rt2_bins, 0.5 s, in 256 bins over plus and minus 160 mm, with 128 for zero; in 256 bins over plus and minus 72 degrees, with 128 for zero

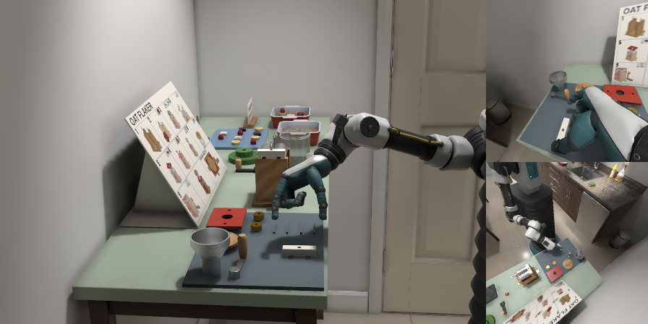R 487 -183 95, 16 69 -71, 97 -23 -1, 56, tips 15 -2 124, 15 95 125, 6 44 74, -10 40 66, -22 39 60. Base. Camera 728 986 609, -10 -94 -32, -99 12 -4

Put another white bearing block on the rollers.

0 128 130 126 128 128 128 107 128 128 128 128 128 128 128 128 128 128 128 128 128 128 128 128 128 128
